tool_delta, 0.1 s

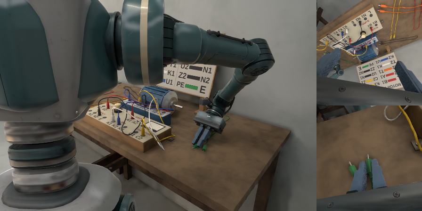R 148 441 728, -53 64 -55, -72 0 69, 12. L -403 56 866, 43 85 30, -15 -26 95, 110. Base. Camera 456, 0 37 93, 100 0 0

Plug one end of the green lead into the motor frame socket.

R498499502500500500488 L499500500 B500500500
